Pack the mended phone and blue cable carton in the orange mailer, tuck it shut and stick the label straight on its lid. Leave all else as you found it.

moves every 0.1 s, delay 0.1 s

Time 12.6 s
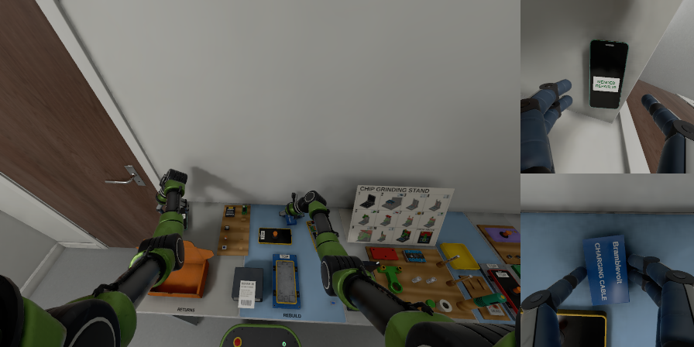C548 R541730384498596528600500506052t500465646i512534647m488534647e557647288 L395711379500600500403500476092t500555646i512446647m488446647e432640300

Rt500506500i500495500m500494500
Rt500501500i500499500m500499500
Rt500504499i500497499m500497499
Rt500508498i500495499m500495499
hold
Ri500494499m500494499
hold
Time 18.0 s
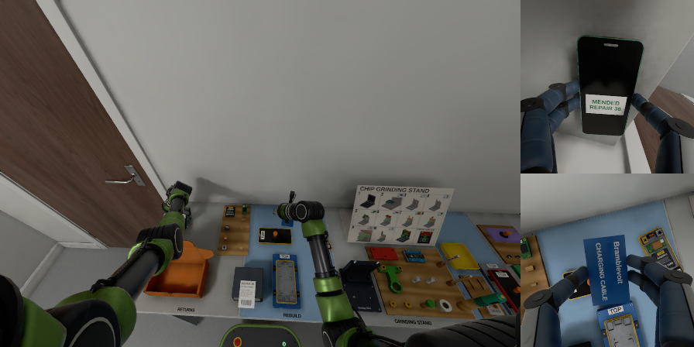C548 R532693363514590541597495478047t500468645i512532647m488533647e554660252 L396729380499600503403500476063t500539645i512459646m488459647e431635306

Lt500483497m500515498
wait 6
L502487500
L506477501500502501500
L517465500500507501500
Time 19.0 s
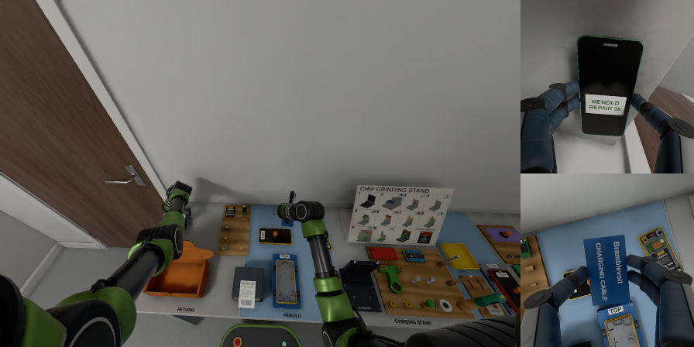C548 R532693363514590541597495478047t500468645i512532647m488533647e554660252 L396728380499600503403500476062t500538645i512459647m488459647e431636305

L531460497500512501500
L545459492499518501500
L555464488499522502500
L561470483500525503500
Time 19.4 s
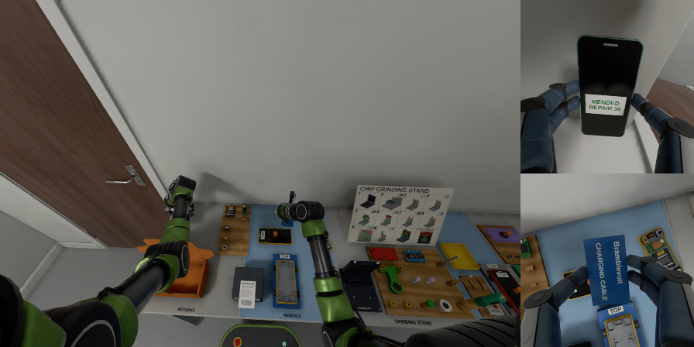C548 R532693363514590541597495478047t500468645i512532647m488533647e554660252 L407714379498600503400498492062t500538645i512459647m488459647e439647292

L563475480501526503500
L563479476501527503500
L562482473502526503500
L561486469503526503500
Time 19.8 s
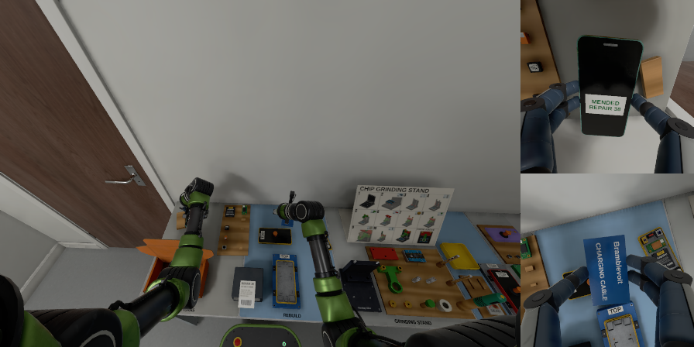C548 R532693363514590541597495478047t500468645i512532647m488533647e554660252 L426707373496600505402495520062t500538645i512459647m488459647e445653280

L561488467505526503500
L560491464506526503500
L558492462506526502500
L556492458506526502500
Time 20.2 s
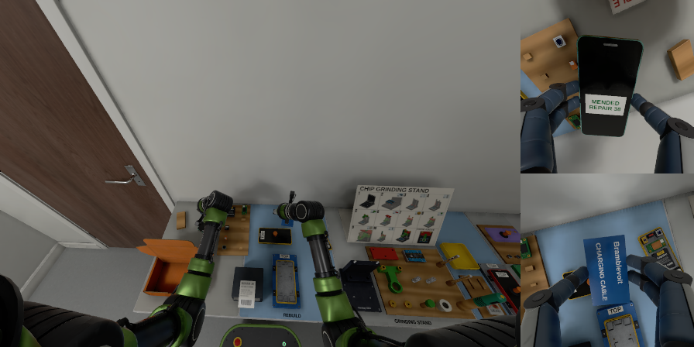C548 R532693364514590541597495478047t500468645i512532647m488533647e554660253 L447702363494599512414489549062t500538645i512459647m488459647e449658263

L553491456505526502500
L550491452505527502500
L546490449505528503500
L542490445504528503500
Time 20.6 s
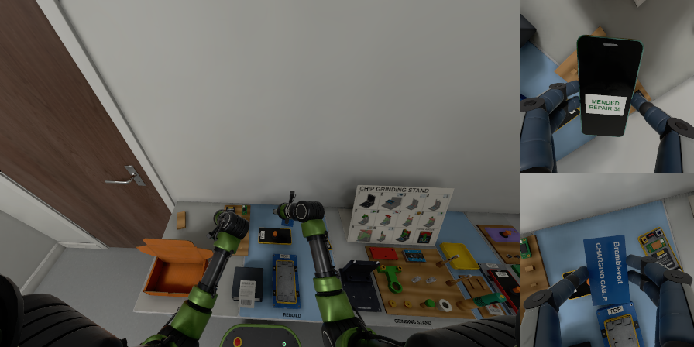C548 R532693364514590541597495478047t500468645i512532647m488533647e554660253 L466699348495598520434482573062t500538645i512459647m488459647e446661246

L539489443504528503500
L535489441504528502500
L530490441504527502500
L522492449503523502500
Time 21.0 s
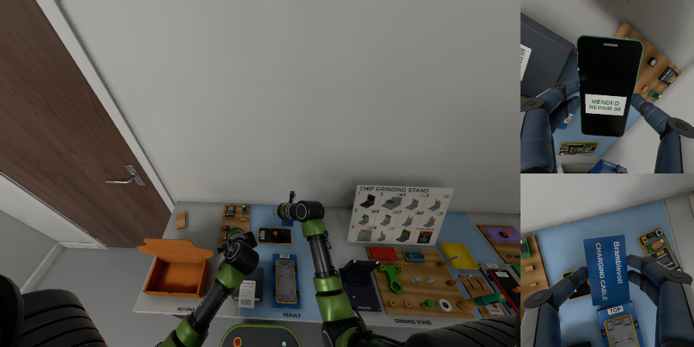C547 R532693364514590541597495478047t500468645i512532647m488533647e553660253 L482695326500596527467474591062t500538645i512459647m488459647e431658228

L514494461502518501500
L508496478501511500500
L504498490
hold
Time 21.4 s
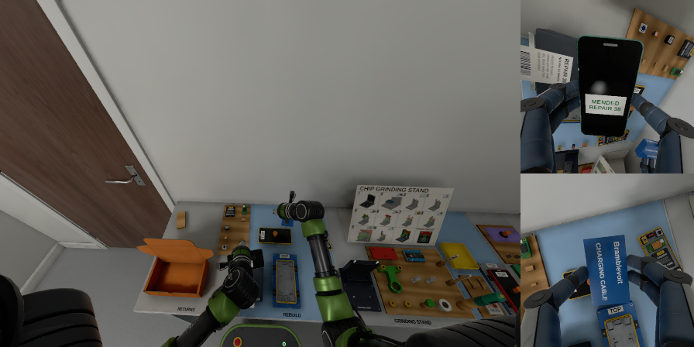C547 R532693364514590542597495478047t500468645i512532647m488533647e554660253 L487693314504595530485471595062t500538645i512459647m488459647e423656225

hold
hold
hold
hold
L500500499
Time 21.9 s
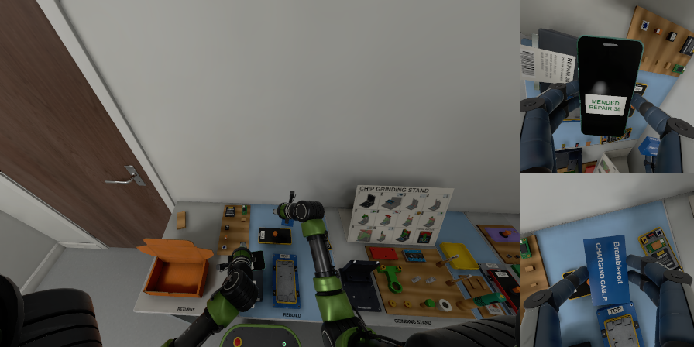C547 R532693364514590542597495478047t500468645i512532647m488533647e554660253 L487693314504595530486471595062t500538645i512459647m488459647e422656224

L500501499
hold
hold
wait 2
B497504498
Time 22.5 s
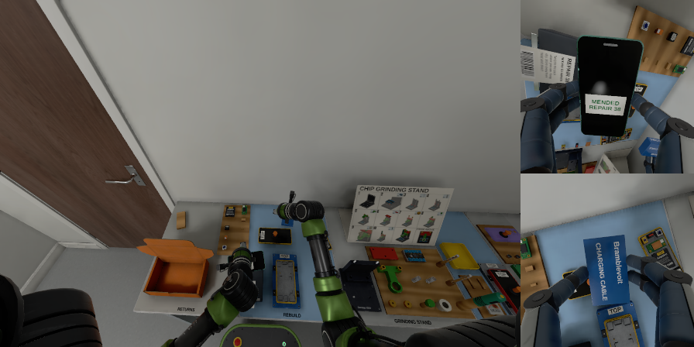C547 R532693364514590541597495478047t500468645i512532647m488533647e554660253 L487694313504595530486471595062t500538645i512459647m488459647e422656224

B493510496
B487518493
B481526490
L496498497 B476533487
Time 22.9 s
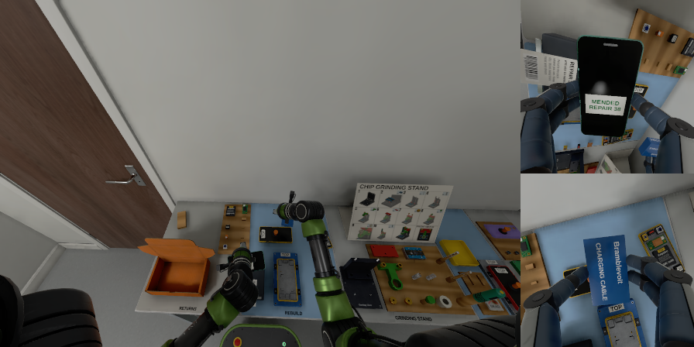C548 R531694363513590541598495478047t500468645i512532647m488533647e552660252 L486694313504596529486471595062t500538645i512459647m488459647e420655223

B472539485
B469545483
B466550481
B463553479
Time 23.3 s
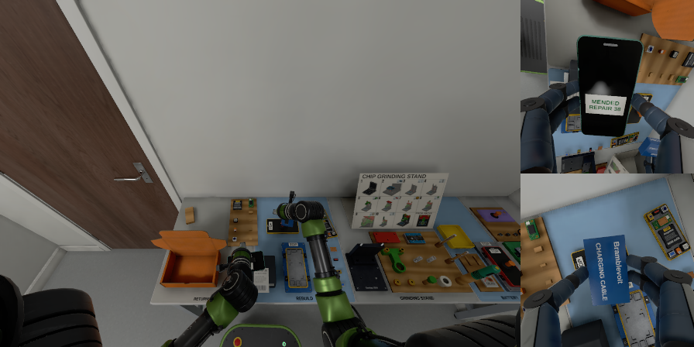C547 R531693364514590542597495478047t500468645i512532647m488533647e553660253 L487694313504595530486471595062t500538645i512459647m488459647e421655224

B461555478
B460557478
B460558478
B460558478
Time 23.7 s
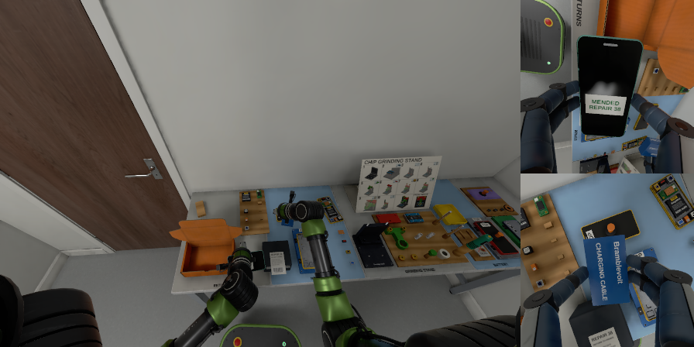C547 R532693364514590542597495478047t500468645i512532647m488533647e553660253 L487694313504595530486471595062t500538645i512459647m488459647e422656224

B461557478
B462554479
B465550480
B468546482
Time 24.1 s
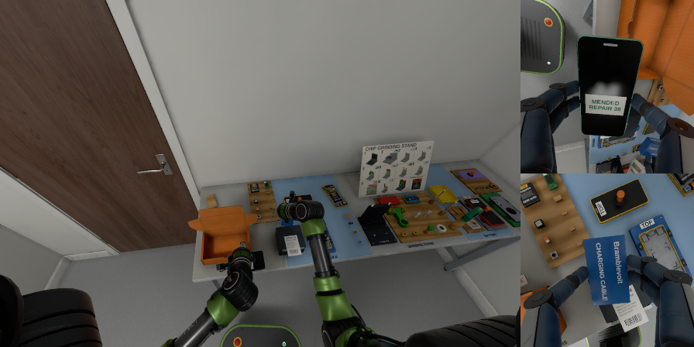C547 R532693364514590542597495478047t500468645i512532647m488533647e552660252 L487694314505595530486471595062t500538645i512459647m488459647e420656223

B471541484
B475534487
B480527489
B485521492
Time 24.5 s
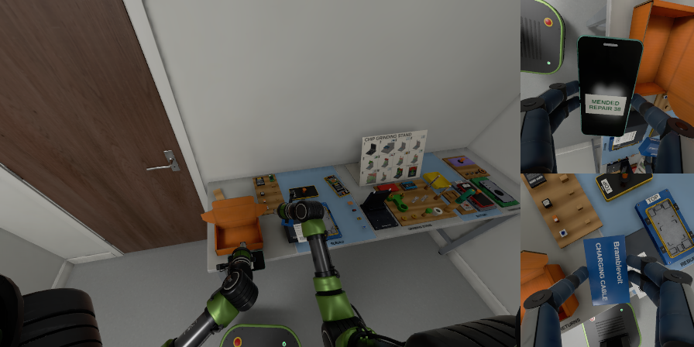C547 R532693364514590542597495478047t500468645i512532647m488533647e555660254 L487694314505595530486471595062t500538645i512459647m488459647e423656225

B490514495
hold
hold
hold
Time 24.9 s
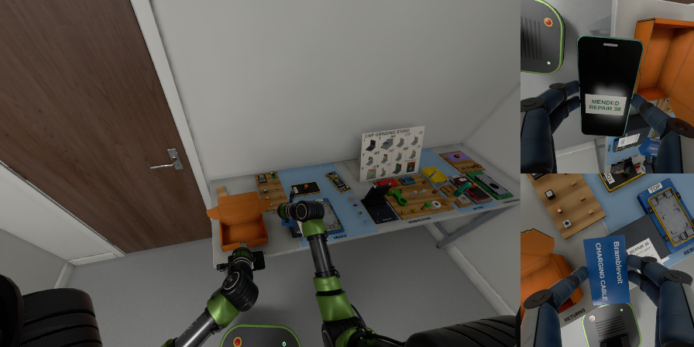C547 R533693364514590542597495478047t500468645i512532647m488533647e555660254 L488694314505595530486471595062t500538645i512459647m488459647e424656225

hold
hold
Rt500506499m500493498
hold
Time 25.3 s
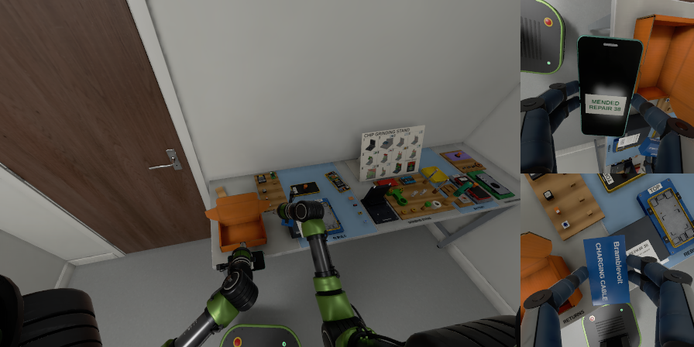C548 R532694364514590541597495478047t500468645i512532647m488533647e553660253 L487694313504595529486471595062t500538645i512459647m488459647e422656224

hold
hold
hold
R489502497499498500500 L491501505500498500500
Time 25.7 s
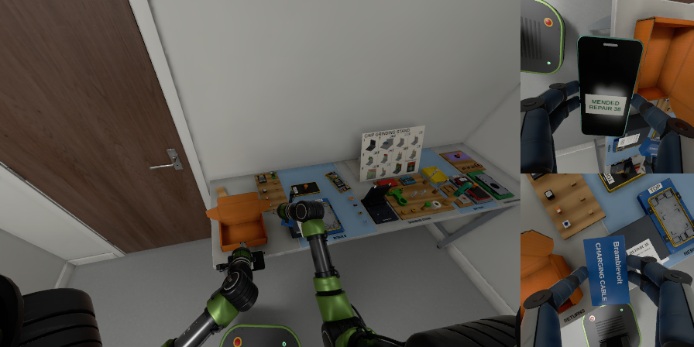C547 R532693364514590542597495478047t500468645i512532647m488532646e554660253 L487694314504595530486471595062t500538645i512459647m488459647e422656224

R476506495498495501500 L480504512500495500500
R460510493496491501500 L465508521500491500500
R450514492495489502500 L456511527500489501500
R443515491495488502500 L451513530500487501500
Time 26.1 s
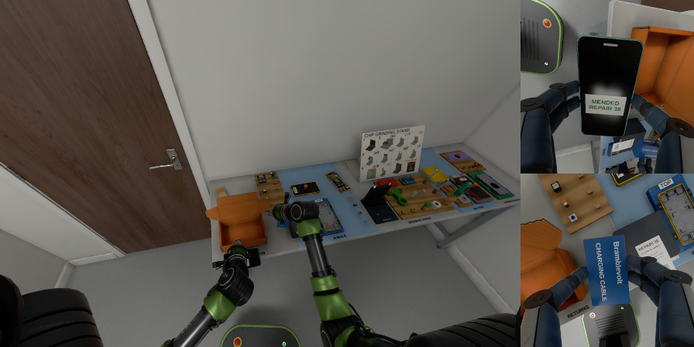C547 R523696363510591540599495485047t500468645i512532647m488532646e552659256 L479696319502596529480472594062t500538645i512459647m488459647e426656220

R441517491495488502500 L450513532500487501500
R441516491495487502500 L449513532501487501500
R441516491494487502500 L449513533501487501500
R441515490494487503500 L449513533501487501500
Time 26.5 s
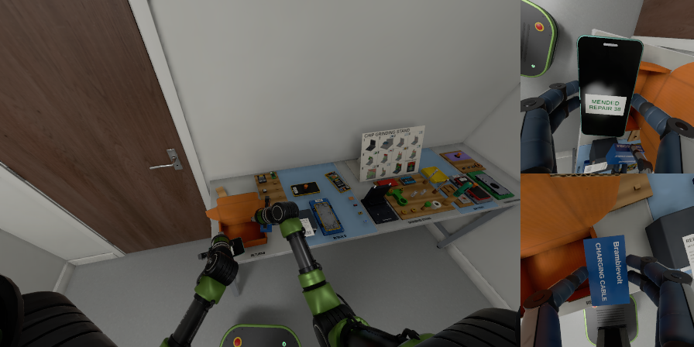C547 R502702360503594535600496500047t500468645i512532647m488532646e547658261 L462701330497596529466472590062t500538645i512459647m488459647e435657220

R444515491494488503500 L449512533500487501500
R453513492496490502500 L450512532500487501500
R465509494497492502500 L452511531501487501500
R480504496 L460509526501489501500
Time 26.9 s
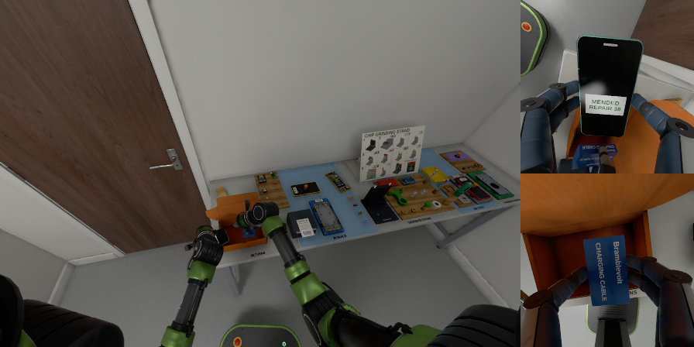C547 R485707357497596529599499513047t500468645i512532647m488532646e543656266 L446705341493596528454472584062t500538645i512459647m488459647e442659225

R492501497 L470506519501492501500
L483503510
hold
L499499500500499500500
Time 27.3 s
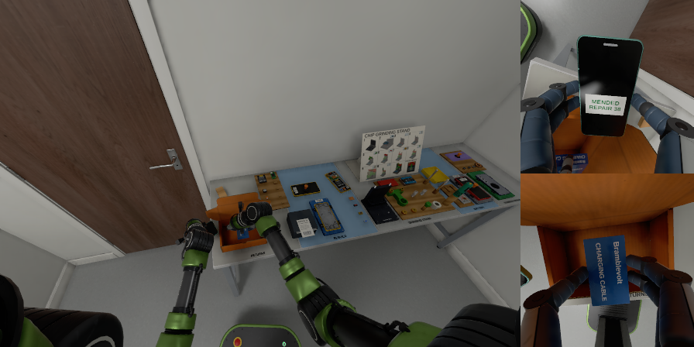C548 R479709356495596527599500517047t500468645i512532647m488532646e541655268 L434708348490596528445471579062t500538645i512459647m488459647e445660232

hold
hold
R500509502
R500519504500499499500
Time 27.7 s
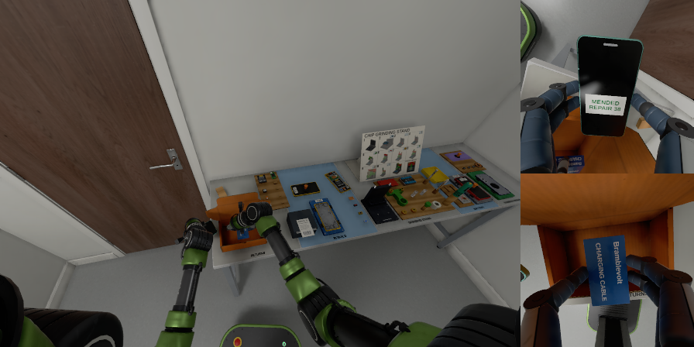C548 R479709356495596527599500517047t500468645i512532647m488532646e541655268 L433709349489596528445471578062t500538645i512459647m488459647e445660233

R499530506
R499534506500498500500
R499535506500499500500
R500531505
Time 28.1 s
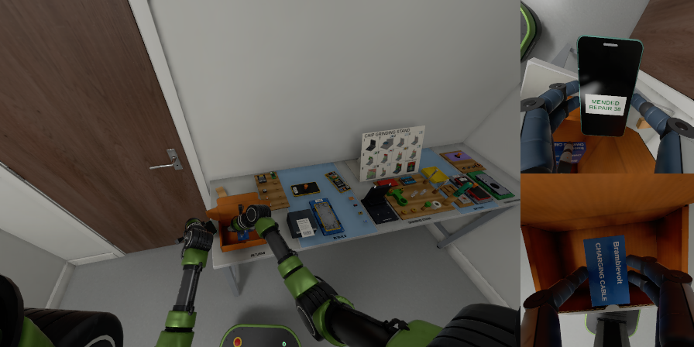C548 R479719359495596527598500518047t500468645i512532647m488532646e539654272 L433709349489596528445471578062t500538645i512459647m488459647e445660233

R500524503
R500517502
R501512500
R501510500
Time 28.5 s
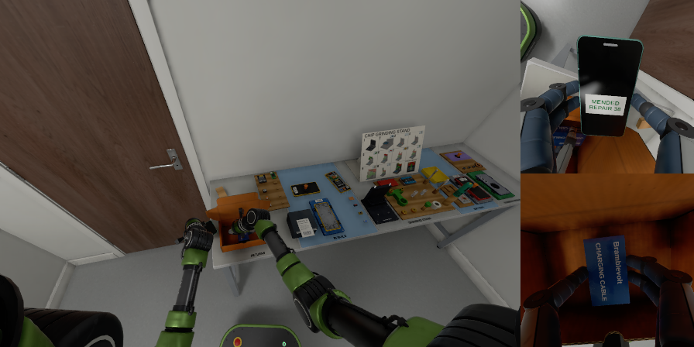C548 R479728360495596527598499518047t500468645i512532647m488532646e538652274 L433709349489596528445471578062t500538645i512459647m488459647e445660233

R501506499
hold
L501499499
hold
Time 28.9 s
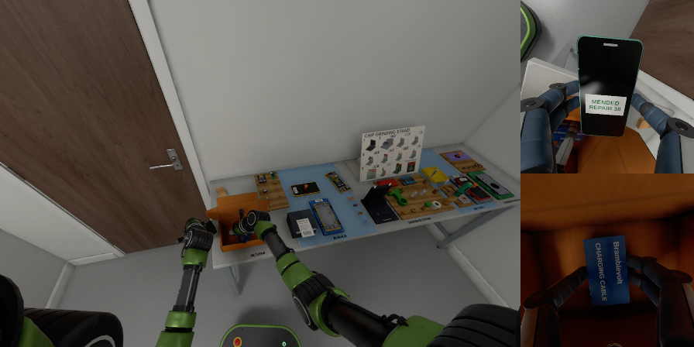C547 R479730360495596527598500519047t500468645i512532647m488532646e537652275 L433709349489596528445471578062t500538645i512459647m488459647e445660233

hold
Rt500503500i500497500m500497500
Rt500500501i500500501m500500501
Rt500498500i500502500m500502500
Rt500497500i500503500m500503500
R500500500t500496499i500504499m500504499
Rt500493500i500506500m500506500
